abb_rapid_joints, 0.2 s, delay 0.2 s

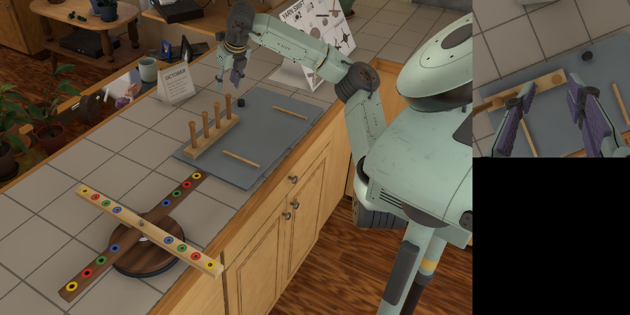R joints 54 107 -64 84 -90 104 47, 803 -114 176, 33 -8 -94, -26 -97 -1, 46. Torso joints 618. Base. Camera -13 738 869, 52 -56 -64, -75 -66 -3
MoveAbsJ [54.3,106.8,-63.6,83.7,-90.1,103.9,46.6], vmax, fine, tool0;
g_MoveTo 46.5;
Set_torso [618.4];
Set_base [0.0,0.0,0.0];

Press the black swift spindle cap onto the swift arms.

MoveAbsJ [56.3,103.3,-68.2,75.7,-95.2,98.6,38.8], vmax, fine, tool0;
